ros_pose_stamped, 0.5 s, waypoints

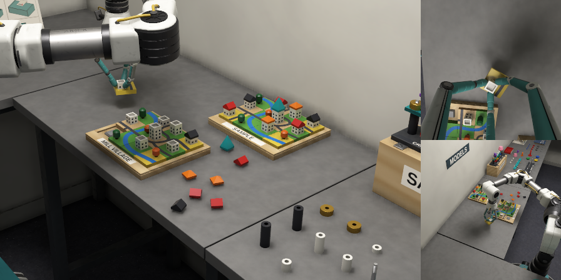R 491 -82 79, 0 1 -100, 92 -40 0, 20, tips 0 -15 199, 15 8 199, -16 8 199. Base. Camera -401 -1537 833, 56 67 -48, 77 -63 1
pose: {position: {x: 0.4909, y: -0.0819, z: 0.0786}, orientation: {x: -0.837, y: -0.547, z: -0.002, w: 0.002}}
gripper: {position: 0.0204}
thumb: {thumb_x: 0.0000, thumb_y: -0.0151, thumb_z: 0.1990}
index: {index_x: 0.0150, index_y: 0.0082, index_z: 0.1995}
middle: {middle_x: -0.0156, middle_y: 0.0082, middle_z: 0.1990}
base: {forward: 0.0000, left: 0.0000, turn_left: 0.000}

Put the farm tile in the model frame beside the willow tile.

pose: {position: {x: 0.4077, y: -0.1613, z: 0.0954}, orientation: {x: -0.987, y: -0.160, z: 0.001, w: 0.002}}
gripper: {position: 0.0055}
thumb: {thumb_x: 0.0000, thumb_y: -0.0100, thumb_z: 0.1971}
index: {index_x: 0.0060, index_y: 0.0040, index_z: 0.1963}
middle: {middle_x: -0.0076, middle_y: 0.0040, middle_z: 0.1961}
base: {forward: -0.0001, left: 0.0001, turn_left: 0.000}
